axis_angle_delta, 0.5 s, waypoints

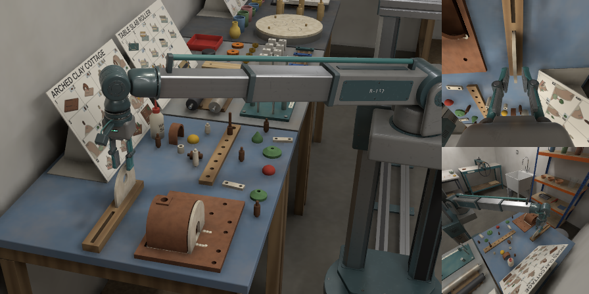R 504 -743 120, 0 0 -100, 0 -100 0, 25. Base. Camera 1691 -149 942, -83 -23 -51, -27 96 0

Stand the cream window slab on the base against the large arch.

position: 0.0 0.0 0.0; gripper: 0.0
